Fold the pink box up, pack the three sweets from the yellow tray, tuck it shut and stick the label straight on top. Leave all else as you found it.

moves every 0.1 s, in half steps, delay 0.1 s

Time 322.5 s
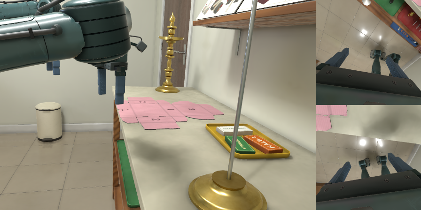C514 R470537413500600500554500416110e478494340 L406531473500600501554500416110e331488476

hold
R500496500 L500496500
R500484500e500482500 L500482500e500482500
R500466500e500466500 L500466500e500464500
R500452500e500456500 L500454500e500456500
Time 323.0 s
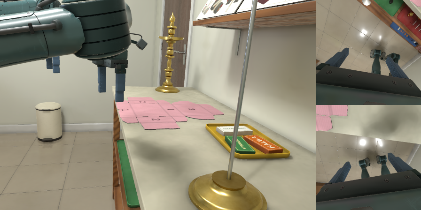C514 R470533413500600500554500416110e478491339 L406527473500600501554500416110e331484476

R500448500e498454501 L500448500e502456499
R500454500e498456501 L500452500e502458499
R500462500e500460500 L500460500e500462500
R500462500e500460500 L500462500e500460500
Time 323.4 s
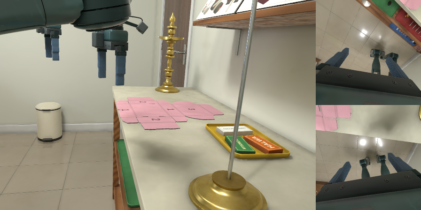C514 R470523413500600500554500416110e478481340 L406517473500600501554500416110e331475476

R500460500e500460500 L500462500e500460500
R500462500e500462500 L500464500e500462500
R500472500e502468499 L500472500e498466501
R500486500e502480499 L500486500e498476501
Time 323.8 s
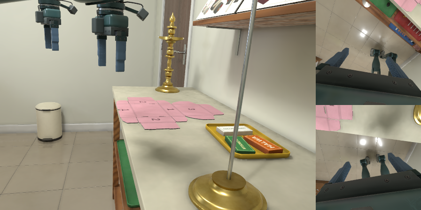C514 R470515413500600500554500416110e478473340 L406509473500600501554500416110e331467476

hold
hold
hold
hold
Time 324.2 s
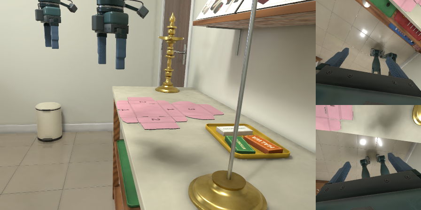C514 R470515413500600500554500416110e478472339 L406509473500600501554500416110e331465476

hold
B500501499
B501504498
B503507497
B504509496
B505512495
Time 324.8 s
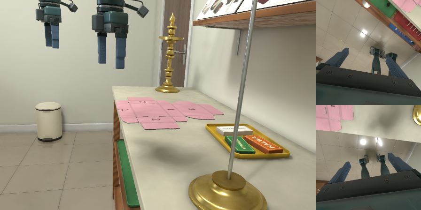C514 R470515414500600500554500416110e477472341 L406509475500600501554500416110e332465479

B506515494
B507517493
B508519492
B509522490
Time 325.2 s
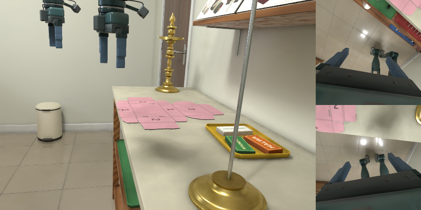C514 R470515419500600500552500415110e476472347 L408509481500600501552500415110e333465488

B510524489
B511526488
B512528488
B513531487
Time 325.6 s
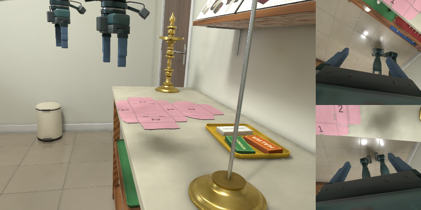C514 R470515427500600500549500413110e473472355 L410509491500600501549500413110e336465501

B513532486
B514534485
B515535484
B515536484
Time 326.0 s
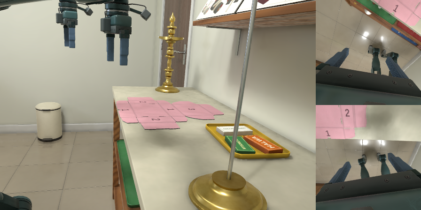C514 R470515438500600500545500411110e471472366 L413509504500600501546500411110e340465518

B516537484
B516538483
B516539483
B516539483
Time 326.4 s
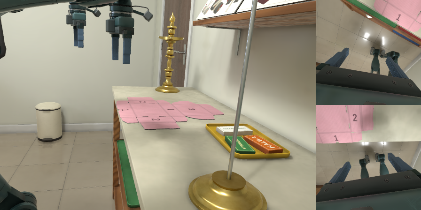C514 R472515450500600500541500409110e468472378 L418509519500600501541500409110e345465537

B517539483
B517540482
B517540482
B516539483
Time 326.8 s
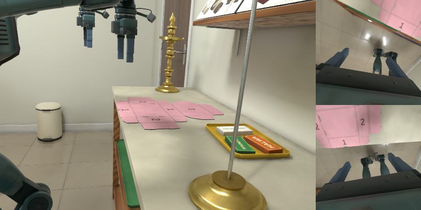C514 R474515463500600500536500407110e466472391 L424509535500600501536500407110e352465556

B516538483
B516538483
B516537483
B515536484
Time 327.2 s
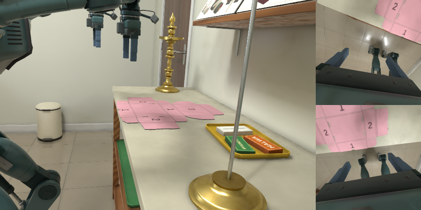C514 R476515475500600500531500405110e465472404 L430509550500600501531500405110e359465574

B515535485
B514534486
B513532486
B513530486
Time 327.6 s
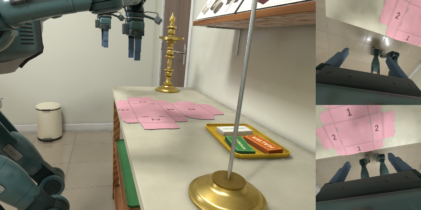C514 R479515486500600500527500404110e465472415 L436509563500600500527500404110e367465590

B512528487
B511526489
B510524490
B509522490
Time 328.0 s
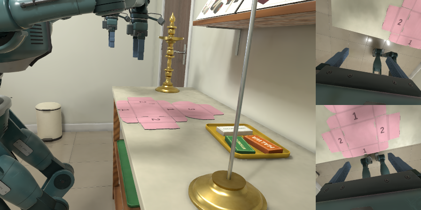C514 R482515495500600500523500403110e465472424 L442509573500600500523500403110e373465602

B508520491
B507517492
B506515494
B505512495
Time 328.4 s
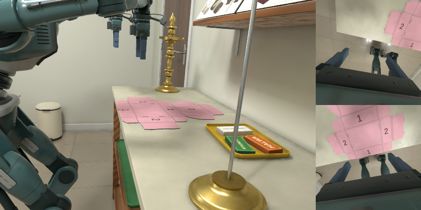C514 R484515500500600500520500402110e465472430 L446509580501600500521500402110e378465610

B504509496
B502506497
B501504498
hold
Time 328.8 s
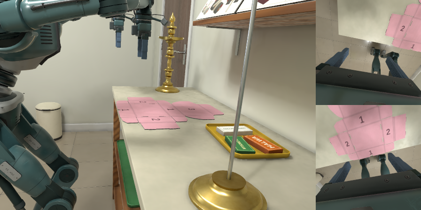C514 R485515503500600500519500402110e465472432 L448509582500600500520500402110e379465613

hold
hold
hold
hold
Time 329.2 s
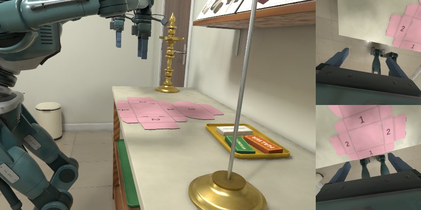C514 R485515503500600500519500402110e465472432 L448509582501600500519500402110e379465613

R474500516523512527460 L513506501504510498460
R450494531546524554460 L527510501509520496460
R452478535555534565460 L533512501510522493460
R461460535554538566460 L533512501508522494460
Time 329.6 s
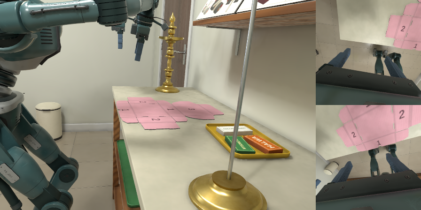C514 R477513508472592528500529404091e467481425 L452511583504600505508505400092e382465612

R474440531551540565460 L531514501506524495460
R494428525549542566460 L532514499509524496460
R514418516546544565460 L531512497509522496460
R530414508543546566460 L531512497508522494460
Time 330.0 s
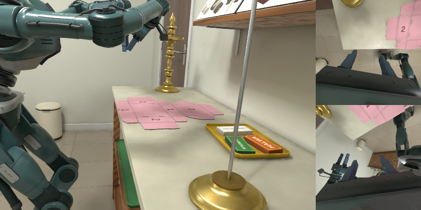C514 R475499514452554569452550428055e466494415 L459513582508599510491511401056e387464611

R540416506539546568460e488540457 L531514497508524494460
R545424504535546570460e485542461 L531516495507524497460
R547436503530544572463e484542465 L532516492507522497462
R547452501525540576500 L532516492506522495500
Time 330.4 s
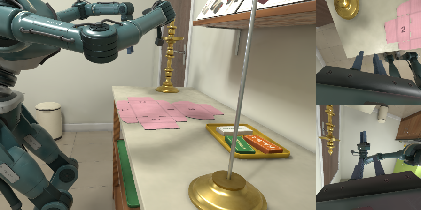C514 R484482515465509593411528464019e463503407 L466517581513598514474517405020e392463609

R550466495521538581500 L532514492506524495500e518498492
R555476486519536581500 L531514491506524495500e519492489
R562490477517534582500 L528516490507522497500e520498491
R565506473515532583500 L528518490507522497500e520502491
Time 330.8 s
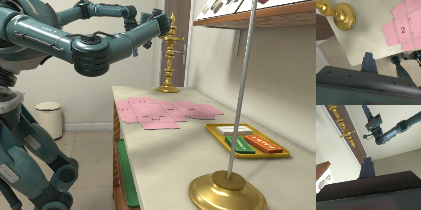C514 R496477512495482598404473490000e459509399 L473520579519597516459523412000e396463607

R563522470513530584500 L530518489507524497500
R558532468511528578500 L527516488506522495500
R536524477506518548500 L516508493505512496500
R512508492501506517500 L505504498502504499500
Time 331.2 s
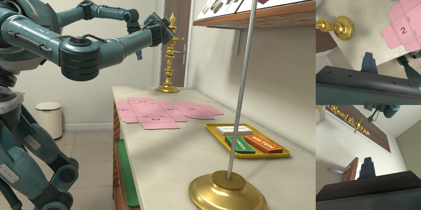C514 R507482505524479595430429502000e455510392 L478523577524595518447528420000e400463606

hold
hold
R558494474504532505500 L513508490504512498500
R614492447510564513500 L527516481507526497500
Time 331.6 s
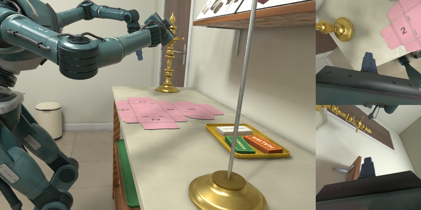C514 R512481504534479592432427508000e455509391 L479524576525595518444529422000e401464605

R626504428513572525500 L535520476509530496500
R609524421514566537500 L534522474507530497500
R587556420516558554500 L532522473507528497500
R564590423516550570500 L531522475507528497500
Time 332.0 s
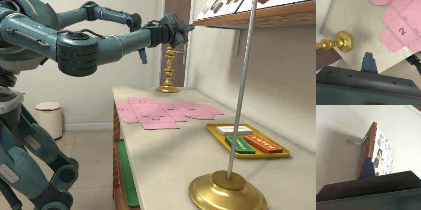C514 R536486487577486562464410526000e455506390 L486529570531593517429535438000e407465602

R538618428511544578500 L531522475506528495500
R514632433505540579500 L531524475506528495500e522504486
R488636435498536578500 L531526475506528495500
R466634439492530576500 L529528476506526495500
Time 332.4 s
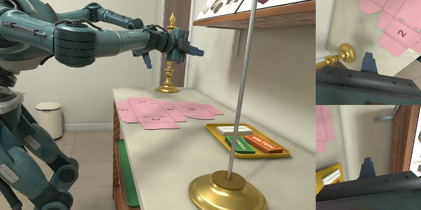C514 R540514472587533536526406522000e454501387 L493534565538592515419540457000e412467599

R442626443488526576500 L526532480506524495500
R424618447485522575500 L526532484508524494500
R406604448482518574500 L526534489507524492500
R402588452482514567500 L521534493506520493500
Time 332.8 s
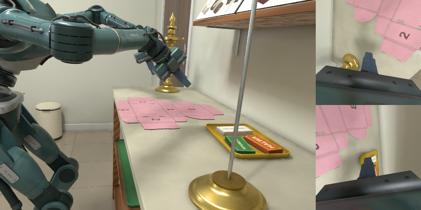C514 R524539460561577517575437521000e453500386 L499541561544589512415546474000e416470597

R435550472488508542500 L512522497503510497500
R476518491
R498502501499500503500
L500500500500500500500
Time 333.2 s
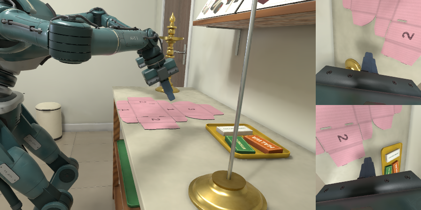C514 R515546456546588511586453521000e453500385 L500544560546588511414547479000e417472597

R505504502 L500506500
R525532506 L508538499
R545566513 L514574498e528530483
R554582518500502500500 L516590497500502500500
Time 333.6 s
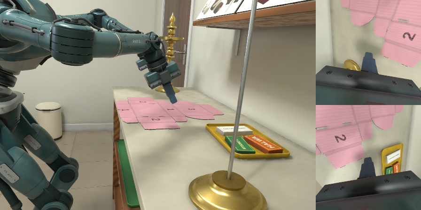C514 R520553458545588511586453521000e455503389 L502552560546588511414547479000e420475595

R549578516 L514584496
R526566508 L505568498
R505554502 L500552500
R497538499 L497534499
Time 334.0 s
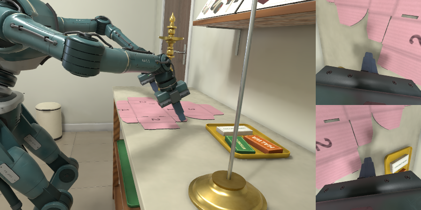C514 R527568460545588511586453521000e457509395 L503568559546588511414547480000e424484593

R497524499 L497520499
R499512498 L498510501
hold
hold
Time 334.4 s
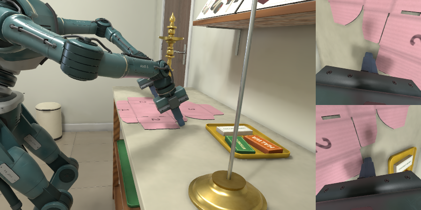C514 R526570459546588511586452521000e456511395 L503570559546588510414547480000e424485593

R495506498 L497502499
R492504497 L493500499
R488502497 L488502499
R482502495 L485502496
R475502489 L478502490e498488501
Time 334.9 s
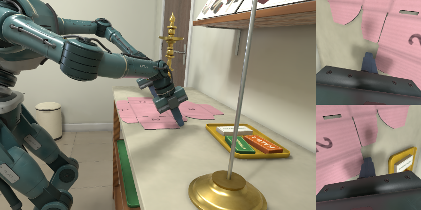C514 R525570459546588511586453520000e455511393 L501570559546588511414548480000e423485594

R468502483 L470502483e495492504
R460504474 L461502476501502502500e493498508
R453504473501502502500 L457502473e493498508
R450504472 L455502472e495496504
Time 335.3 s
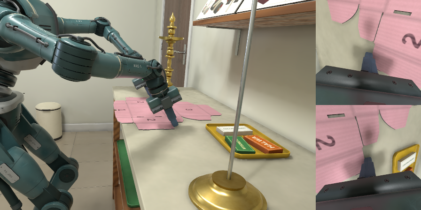C514 R518570455546588511586452520000e451510386 L495570555546588511414548480000e422483595

R449504470498502501500 L455504472e495498504
R449502470 L453504473e495498504
R450504472 L453504473501502502500
R456504476 L459504477
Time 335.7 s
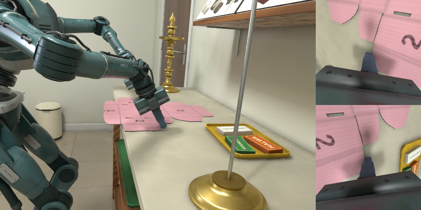C514 R507569449547588510586452519000e445509378 L485570549546588511414548481000e421483596

R462504478 L467502480
R470504483 L473502484498500501500
R479502487 L482502488
R493502494 L496502495
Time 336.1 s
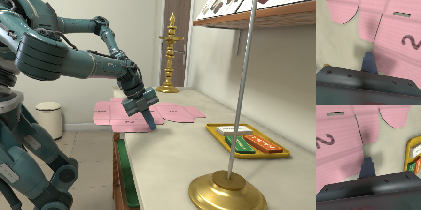C514 R500570446547588510586452519000e441508374 L478570546546588510414548481000e420483597

R508500499 L507500501
R514498502 L514498502
R517496503 L517496503
hold
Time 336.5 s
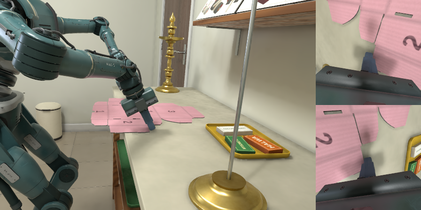C514 R501570445546588510586453519000e442508375 L479570546546588510414547481000e420483596

R503498501 L504498500
hold
hold
R503474507502500504540 L486474484497502503500
